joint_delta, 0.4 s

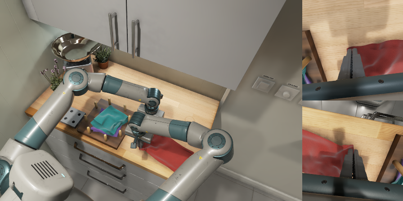R joints 112 28 -112 124 -85 71 -90, 499 -99 25, 9 -1 -100, -4 100 -2, 3. L joints 106 0 -109 78 -65 76 73, 599 -100 26, -8 -1 -100, 4 -100 1, 2. Torso joints 651. Base. Camera 17 -306 1092, 57 20 -79, 41 -91 6

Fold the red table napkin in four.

R522514512506520492491502 L520492504491510529500502 B500500500
